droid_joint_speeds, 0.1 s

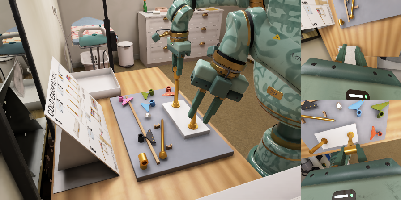R joints 76 63 -81 125 -135 107 29, 367 -267 1040, 1 0 -100, -3 -100 0, 31. L joints 65 27 -60 110 97 -124 -8, 481 89 1085, 32 -11 -94, -83 45 -34, 27. Torso joints 425. Base. Camera 732 465 1387, -28 -81 -51, -94 34 -2

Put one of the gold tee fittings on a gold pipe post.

[-0.06, -0.03, -0.02, -0.02, -0.04, -0.05, 0.04, 0.79, 0.00, 0.00, 0.00, 0.00, 0.00, 0.00, -0.01, 0.76, 0.000, 0.000, 0.000, 0.00]
